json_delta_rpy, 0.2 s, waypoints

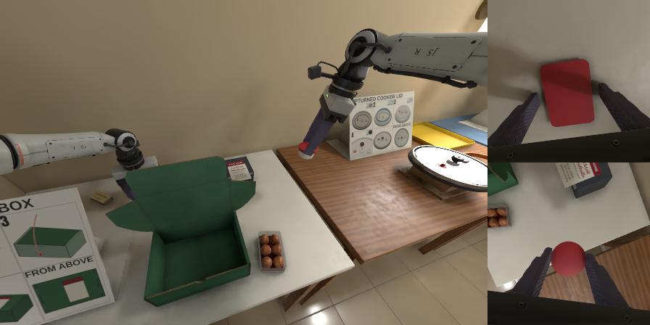R 595 -180 238, 4 21 -98, 98 -20 0, 57. L 543 386 13, 0 0 -100, 51 -86 0, 102. Base. Head 3 40. Camera 155 4 529, 76 4 -64, 5 -100 0

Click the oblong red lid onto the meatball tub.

{"right": {"position": {"x": -0.1, "y": 0.0, "z": 0.2}, "grip": 0.37}, "left": {"grip": 0.48}, "head": {"pan": -0.1, "tilt": 0.0}}
